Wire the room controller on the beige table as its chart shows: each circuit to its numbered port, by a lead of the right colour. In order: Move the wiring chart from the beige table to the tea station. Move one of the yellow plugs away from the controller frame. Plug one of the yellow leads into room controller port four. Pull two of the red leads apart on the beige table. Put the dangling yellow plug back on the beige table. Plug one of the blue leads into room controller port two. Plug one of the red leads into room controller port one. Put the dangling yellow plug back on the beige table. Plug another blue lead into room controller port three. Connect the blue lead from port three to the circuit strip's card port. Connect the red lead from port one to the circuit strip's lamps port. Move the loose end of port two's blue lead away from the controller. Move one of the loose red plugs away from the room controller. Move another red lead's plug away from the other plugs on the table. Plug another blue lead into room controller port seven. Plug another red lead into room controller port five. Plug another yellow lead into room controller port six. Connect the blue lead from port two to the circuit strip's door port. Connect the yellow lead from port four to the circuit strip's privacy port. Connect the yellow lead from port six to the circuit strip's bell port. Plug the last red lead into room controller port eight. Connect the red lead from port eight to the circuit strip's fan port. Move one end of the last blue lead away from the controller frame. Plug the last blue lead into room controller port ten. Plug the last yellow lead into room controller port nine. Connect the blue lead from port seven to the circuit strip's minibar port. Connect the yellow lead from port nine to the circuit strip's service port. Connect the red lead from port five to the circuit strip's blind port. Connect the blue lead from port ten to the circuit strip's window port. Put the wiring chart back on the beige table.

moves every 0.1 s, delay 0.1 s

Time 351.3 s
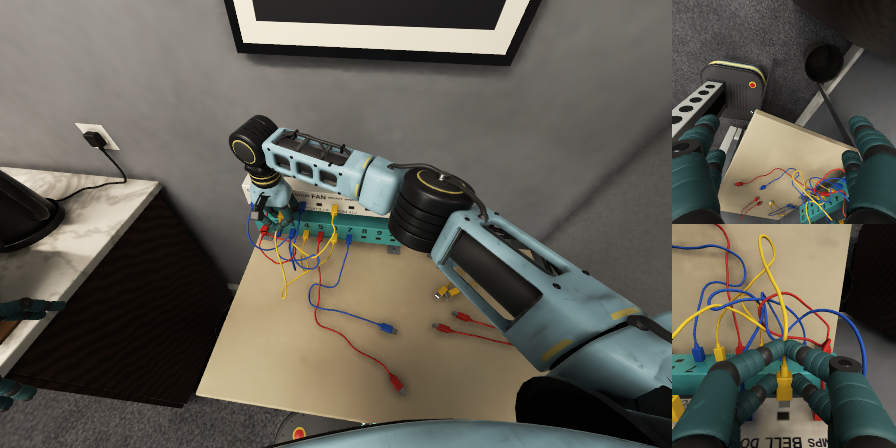C551 R466619347500600504401500513000t519495629i519505630m481513631r481488630e532565305 L381608272525596509467500595112t519566631i519434631m481434631r481566631e380546192

hold
hold
hold
R501499499
R502499501501499500500
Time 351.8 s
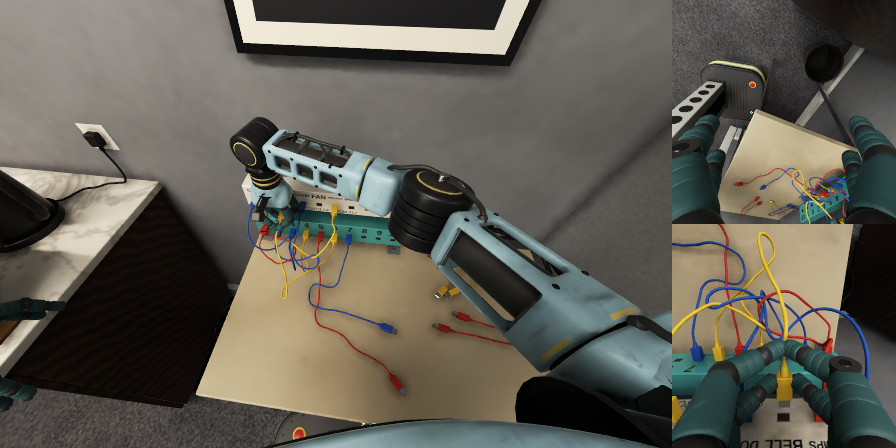C551 R466619347500600504401500513000t519495629i519505630m481513631r481488630e532565305 L381608272525596509467500595112t519566631i519434631m481434631r481566631e380546192

R503498504
R504498507502499500500
R504498508501499500500
R503499507
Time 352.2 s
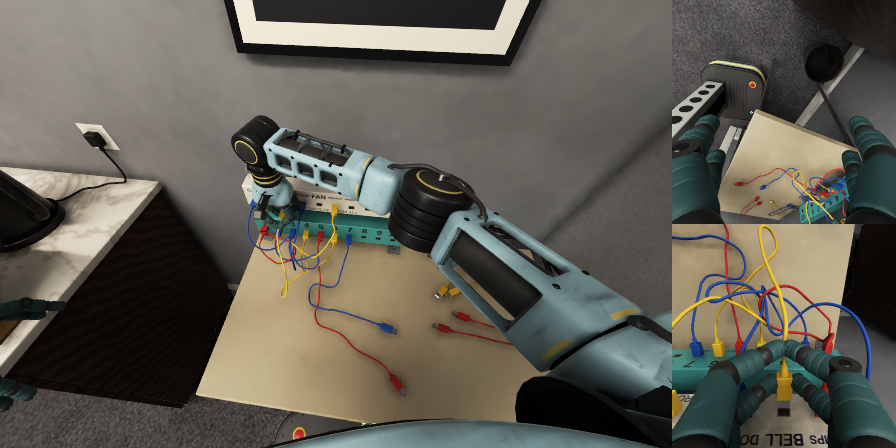C551 R466618349501600506401500512000t519495629i519505630m481513631r481488630e531564305 L381608272525596509467500595112t519566631i519434631m481434631r481566631e380546192

R502499506
R501499505
R502499504
R502499503
